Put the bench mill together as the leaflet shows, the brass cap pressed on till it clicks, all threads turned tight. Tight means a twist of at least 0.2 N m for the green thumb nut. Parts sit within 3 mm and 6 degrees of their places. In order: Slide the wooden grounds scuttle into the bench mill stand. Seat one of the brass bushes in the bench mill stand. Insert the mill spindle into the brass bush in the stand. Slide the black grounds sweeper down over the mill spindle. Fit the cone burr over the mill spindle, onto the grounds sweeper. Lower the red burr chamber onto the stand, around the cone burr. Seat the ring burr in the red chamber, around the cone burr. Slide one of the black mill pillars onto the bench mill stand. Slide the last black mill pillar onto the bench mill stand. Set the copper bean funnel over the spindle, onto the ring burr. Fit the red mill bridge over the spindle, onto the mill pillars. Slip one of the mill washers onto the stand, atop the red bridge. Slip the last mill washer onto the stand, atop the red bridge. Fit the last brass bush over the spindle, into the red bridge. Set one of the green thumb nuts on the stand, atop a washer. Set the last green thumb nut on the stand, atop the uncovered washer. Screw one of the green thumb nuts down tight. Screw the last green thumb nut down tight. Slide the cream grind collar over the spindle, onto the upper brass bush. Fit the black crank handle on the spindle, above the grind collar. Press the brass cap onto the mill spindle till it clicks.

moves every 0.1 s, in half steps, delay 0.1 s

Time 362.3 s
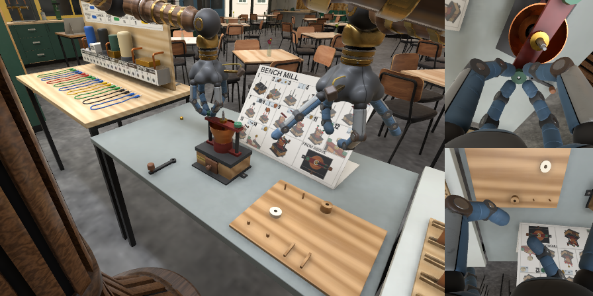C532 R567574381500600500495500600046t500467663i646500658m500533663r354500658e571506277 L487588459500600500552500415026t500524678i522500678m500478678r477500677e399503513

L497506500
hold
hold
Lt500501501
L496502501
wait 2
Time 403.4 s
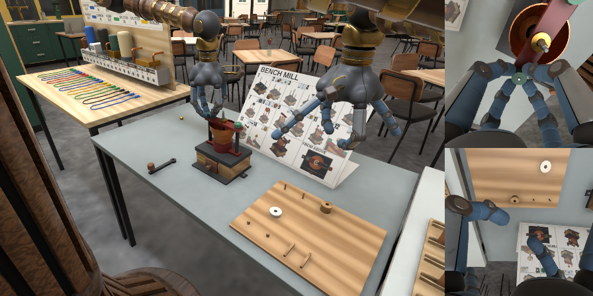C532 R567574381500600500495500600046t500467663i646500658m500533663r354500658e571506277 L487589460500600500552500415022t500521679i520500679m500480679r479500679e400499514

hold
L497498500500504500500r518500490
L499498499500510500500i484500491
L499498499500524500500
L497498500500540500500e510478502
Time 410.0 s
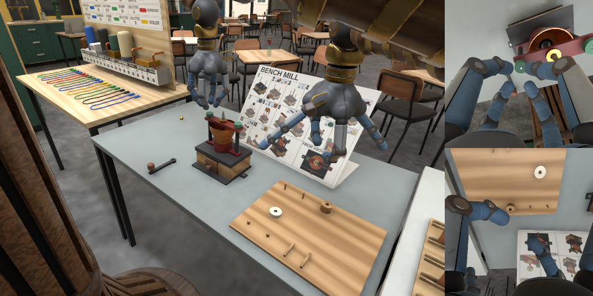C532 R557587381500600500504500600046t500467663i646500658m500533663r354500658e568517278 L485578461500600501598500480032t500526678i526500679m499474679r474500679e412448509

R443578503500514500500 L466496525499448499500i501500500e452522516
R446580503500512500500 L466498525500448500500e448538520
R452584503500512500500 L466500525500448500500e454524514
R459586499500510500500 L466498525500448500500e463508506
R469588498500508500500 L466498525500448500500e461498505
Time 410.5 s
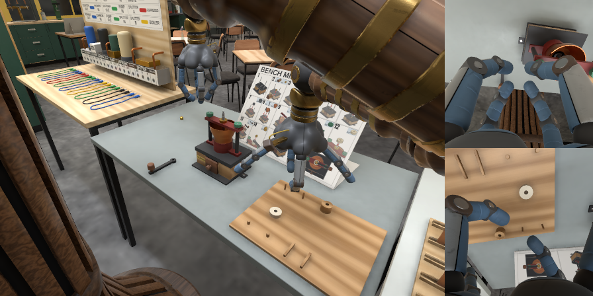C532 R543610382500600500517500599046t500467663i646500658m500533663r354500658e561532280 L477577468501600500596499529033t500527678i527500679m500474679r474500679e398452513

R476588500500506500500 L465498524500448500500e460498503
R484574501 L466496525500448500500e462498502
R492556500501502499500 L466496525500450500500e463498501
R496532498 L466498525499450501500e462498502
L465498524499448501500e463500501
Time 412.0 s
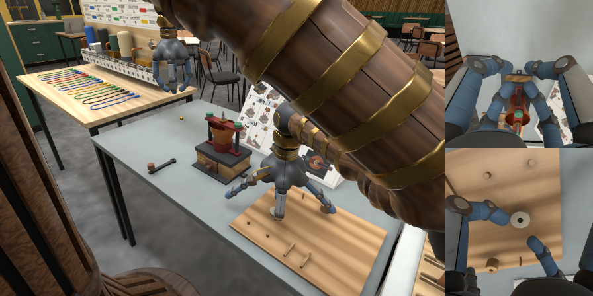C532 R539631382500600500521500598046t500467663i646500658m500533663r354500658e556541281 L450575489500600500478500598033t500527678i527500679m500474679r474500679e364449511

L468496524500450500500
L468498524500448500500e469498493
L466498522500448500500e471496491
L468496524500450500500e469496490
L468498524500450500500
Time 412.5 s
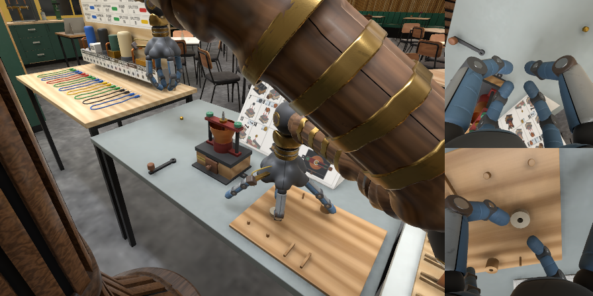C532 R539630382500600500521500598046t500467663i646500658m500533663r354500658e556541281 L441575496500600500434500575033t500527678i527500679m500474679r474500679e353448509

L468498524501448501500
L468496524501448501500
L468496524500448500500e469498490
L468498524500448500500e472498490
L466498522500450500500e474496489
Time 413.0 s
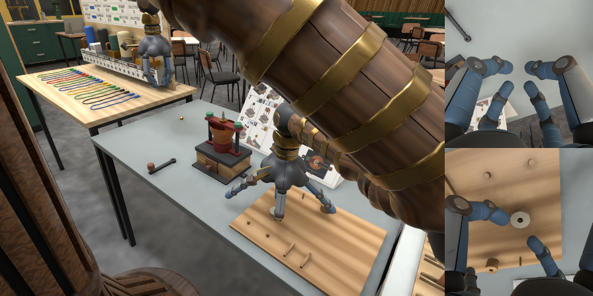C532 R539630382500600500521500598046t500467663i646500658m500533663r354500658e556540281 L433574503500600500406500534033t500527678i527500679m500474679r474500679e344447505

L466496522500450500500e468504488
L469496522500450500500e455530489
L478498514500466500500e462536494
Le486520499
hold
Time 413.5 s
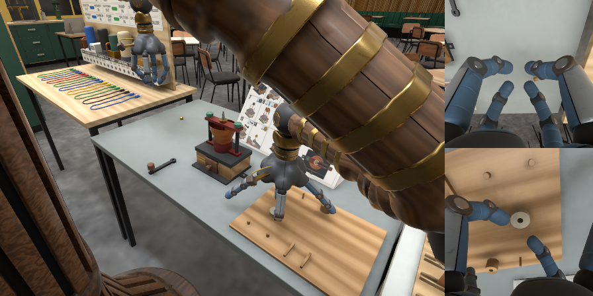C532 R539630382500600500521500598046t500467663i646500658m500533663r354500658e556540281 L425574509500600500400500495033t500527678i527500679m500474679r474500679e335452503

hold
hold
L499498499
hold
R500500497
hold
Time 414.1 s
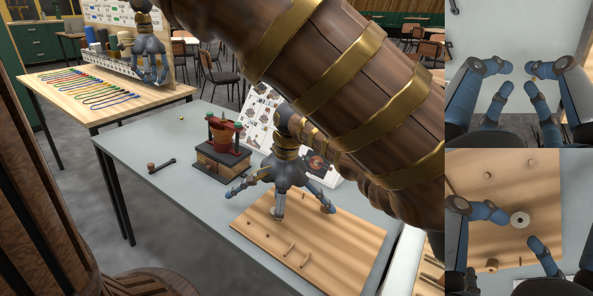C532 R539630382500600500521500598046t500467663i646500658m500533663r354500658e556540281 L426574509500600500400500495033t500527678i527500679m500474679r474500679e335452503

hold
R497516500 Lt500502501i502500500m500498500r497500500
R494532500 Lt500506501i506500500m500494500r493500500
R494534500 Lr494500500
R499526499 Lt500504500
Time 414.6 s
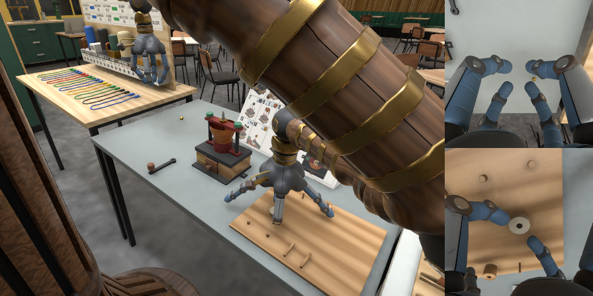C532 R538636383500600500521500598046t500467663i646500658m500533663r354500658e554543282 L426574509500600500400500496042t500531679i531500679m500469679r469500679e335452503

R499514499
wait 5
L500498497
hold
hold
hold
Rt500504500m500495500
hold
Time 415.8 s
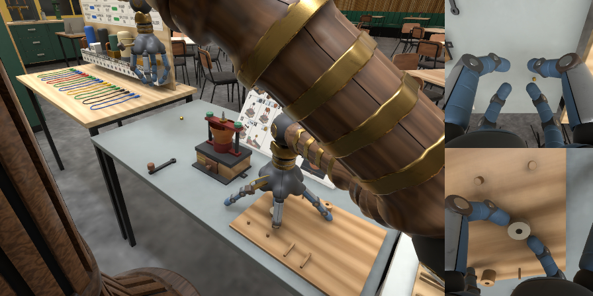C532 R538638383500600500521500598045t500468663i646500658m500532663r354500658e554543282 L426574509500600500400500496045t500533679i533500679m500468679r467500679e335452503

Rt500503500m500495500
Rt500505500m500494499
Rt500505500m500495500
Rt500505500m500495500
Rt500501499m500497498
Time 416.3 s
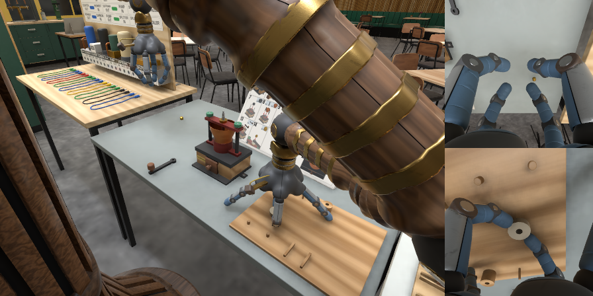C532 R538638383500600500521500598032t500474663i646500658m500526664r354500658e554543282 L426574509500600500400500496045t500533679i533500679m500468679r467500679e335452503

Rt500505496i495500505m500490493r505500504
Rt500510492i492500506m500484488r508500506
Rt500511492i492500506m500483488r508500506
Rt500511493i492500506m499484490r508500506
Ri492500506r508500506
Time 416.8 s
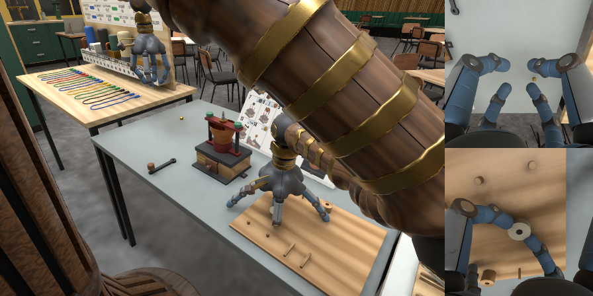C532 R538638383500600500521500598029t500475661i637500665m502524662r363500664e554543282 L426574509500600500400500496045t500533679i533500679m500468679r467500679e335452503

Ri492500505r508500505
Ri492500505m498483489r508500505
Ri492500505r508500505
R499488499i492500505r508500505
R499466499i491500505
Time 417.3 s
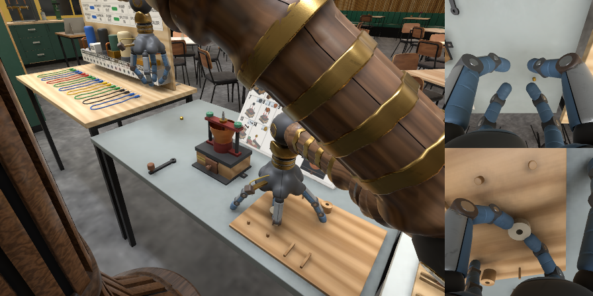C532 R538637383501600500521500598029t500475662i625500673m502524662r372500670e554543282 L426574509500600500400500496045t500533679i533500679m500468679r467500679e335452503

R499440501m497483489r508500504
R494418505i495500502r507500504
R491406514500498500500i496500502r506500503
R486404523499496501500r505500503
R481406536499496501500
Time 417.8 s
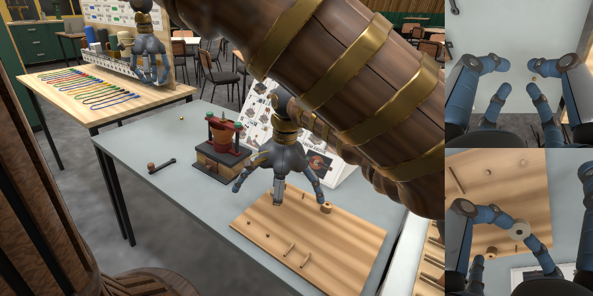C532 R537615386500600501520499598029t500475662i617500677m501524662r382500675e559537284 L426574509500600500400500496045t500533679i533500679m500468679r467500679e335452503

R476412545500494500500
R471420555500494500500e535490581
R467428565500494500500
R462438572500492500500e542474610
R459448577500490500500e547456622
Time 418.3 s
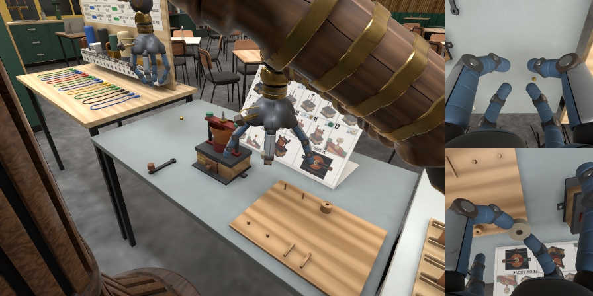C532 R529594402501600500514499599029t500475662i616500677m500524662r383500677e569534306 L426574509500600500400500496045t500533679i533500679m500468679r467500679e335452503

R456456583500490500500e531468625
R454462584501490501500e523460624
R454466584501490501500e520448621
R456470585501490501500e505464616
R456470585501490501500e490482611
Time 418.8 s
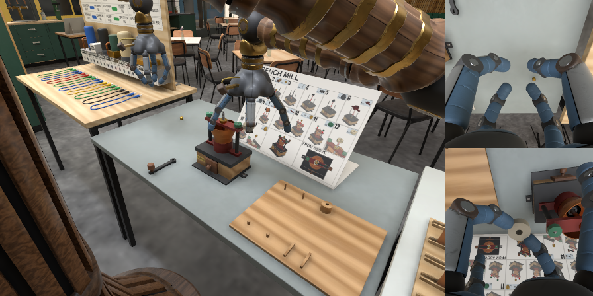C532 R516584426500600500504500600029t500475662i616500677m500524662r383500677e575522340 L426574509500600500400500496045t500533679i533500679m500468679r467500679e335451503

R456470585503492500500e482488605
R457472584503492500500e478484601
R457472581501490501500e475480598
R464484567503492500500
R475508544503494500500
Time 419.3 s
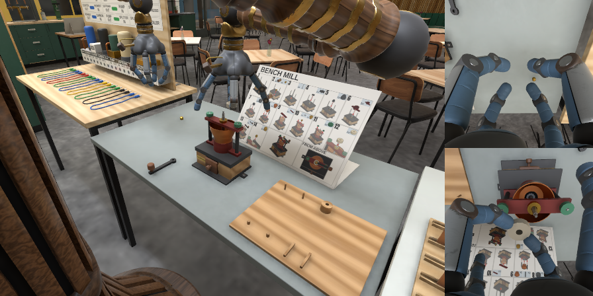C532 R505577449500600499496501600029t500475662i616500677m500524662r383500677e569518367 L426574509500600500400500496045t500533679i533500679m500468679r467500679e335452502

R489518521
R498510504
R500500497
hold
hold
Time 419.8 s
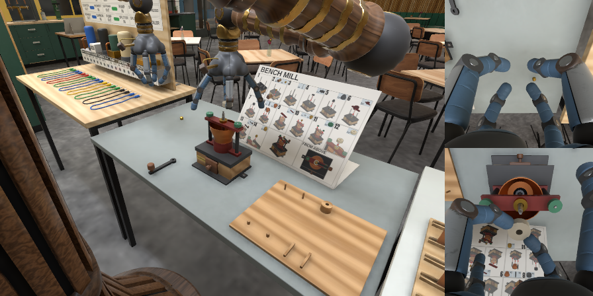C532 R503580452500600500495500600029t500475662i616500677m500524662r383500677e567519370 L426574509500600500400500496045t500533679i533500679m500468679r467500679e335451502

R492504491
R487510485
R484512482e495504497
R487512482
R492514488
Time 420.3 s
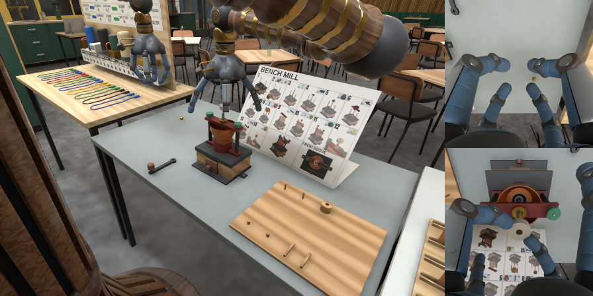C532 R500582449500600500495500600029t500475662i616500677m500524662r383500677e567520369 L426574509500600500400500496045t500533679i533500679m500468679r467500679e335451503

R497516494
R500516497
R500514497
R500508497
hold
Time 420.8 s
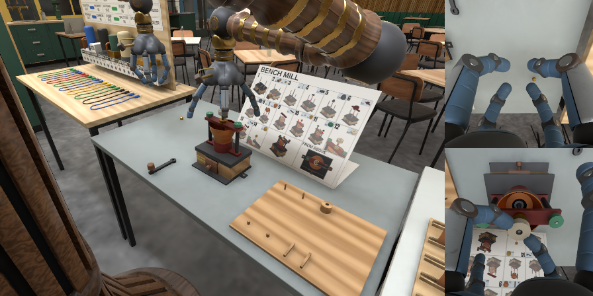C532 R500586449500600500495500600029t500475662i616500677m500524662r383500677e566522368 L426574509500600500400500496045t500533679i533500679m500468679r467500679e335451503

hold
hold
R500504497
R500508497
R500510497
R500508497
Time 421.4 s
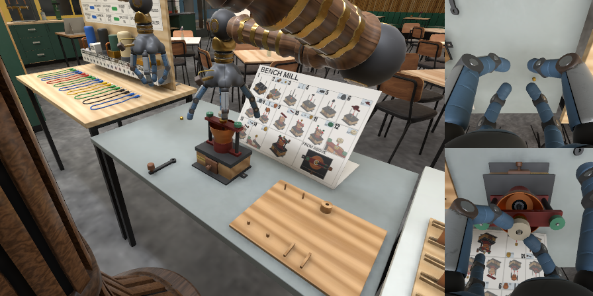C532 R500588449500600500495500600029t500475662i616500677m500524662r383500677e566523368 L426574509500600500400500496045t500533679i533500679m500468679r467500679e335451503

R500504497
hold
hold
R499504496
R500510497
R500512497
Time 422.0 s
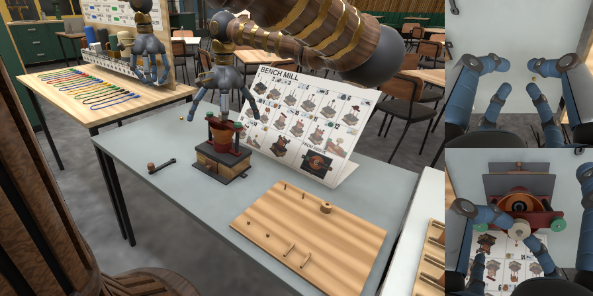C532 R500590449500600500495500600029t500475662i616500677m500524662r383500677e565524367 L426574509500600500400500496045t500533679i533500679m500468679r467500679e335451503

R500510497
R500506497
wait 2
Rt500505497m499491494
Rt500499500m500499500
Rm500501500
Rt500498500m500502500
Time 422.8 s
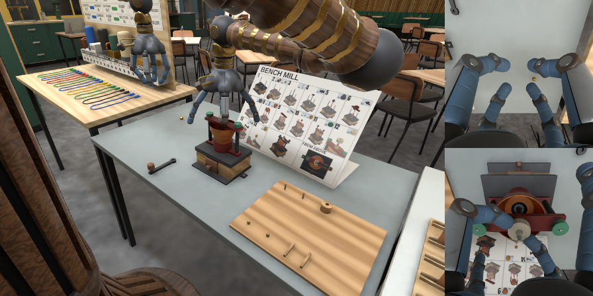C532 R500592449500600500495500600031t500474662i616500677m501525662r383500677e565525367 L426574509500600500400500496045t500533679i533500679m500468679r467500679e335451503

Rt500498500m500502500
Rt500497500m500503500
Rt500495500i512500493m500506500r488500494
Ri517500491r483500491
Rt500498501i523500485r480500488
